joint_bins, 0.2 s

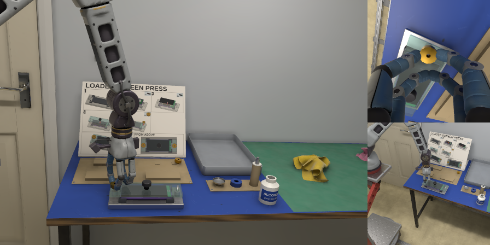R joints 70 42 121 1 17 -95, 396 -433 58, 0 0 -100, 91 41 0, 19, tips 18 -18 146, 18 18 146, -18 5 142, -18 -5 142. Torso joints 487. Base. Camera -488 -453 540, 94 -17 -31, -15 -99 8

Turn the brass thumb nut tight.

131 128 128 127 129 215 9 128 128 128 128 128 128 128 128 128 128 128 128 128 128 128 128
